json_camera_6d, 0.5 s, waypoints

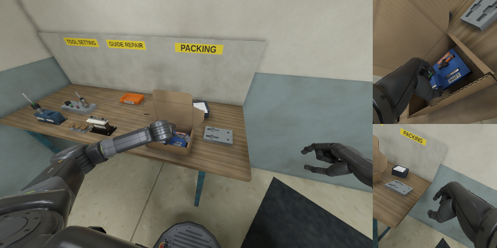R 390 114 399, -24 33 91, 14 -92 37, 19, tips 15 23 125, 15 70 126, 6 44 74, -10 40 66, -21 39 60. L -91 78 674, -18 63 75, -22 72 -66, 29, tips 16 -17 124, 16 -77 125, 7 -45 63, -10 -43 56, -22 -42 51. Base. Head 14 42. Camera 561, -1 -73 -69
{"right": {"position": [0.390, 0.114, 0.399], "rotation": [-0.961, -0.218, -0.170, 0.143, -0.918, 0.371], "gripper": 0.019, "thumb": [0.015, 0.023, 0.125], "index": [0.015, 0.070, 0.126], "middle": [0.006, 0.044, 0.074], "ring": [-0.010, 0.040, 0.066], "little": [-0.021, 0.039, 0.060]}, "left": {"position": [-0.091, 0.078, 0.674], "rotation": [0.957, 0.290, -0.009, -0.225, 0.720, -0.657], "gripper": 0.029, "thumb": [0.016, -0.017, 0.124], "index": [0.016, -0.077, 0.125], "middle": [0.007, -0.045, 0.063], "ring": [-0.010, -0.043, 0.056], "little": [-0.022, -0.042, 0.051]}, "base": [0.000, 0.000, 0.000], "head": [0.243, 0.735]}

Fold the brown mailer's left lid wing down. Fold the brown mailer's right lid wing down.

{"right": {"position": [0.378, 0.104, 0.415], "rotation": [-0.907, -0.369, -0.204, 0.280, -0.888, 0.365], "gripper": 0.019, "thumb": [0.015, 0.023, 0.125], "index": [0.015, 0.071, 0.126], "middle": [0.006, 0.044, 0.075], "ring": [-0.010, 0.040, 0.065], "little": [-0.021, 0.040, 0.060]}, "left": {"position": [-0.091, 0.056, 0.653], "rotation": [0.957, 0.291, -0.010, -0.225, 0.720, -0.657], "gripper": 0.029, "thumb": [0.016, -0.017, 0.124], "index": [0.015, -0.077, 0.125], "middle": [0.007, -0.044, 0.073], "ring": [-0.010, -0.041, 0.063], "little": [-0.022, -0.040, 0.057]}, "base": [0.000, 0.000, 0.000], "head": [0.243, 0.735]}
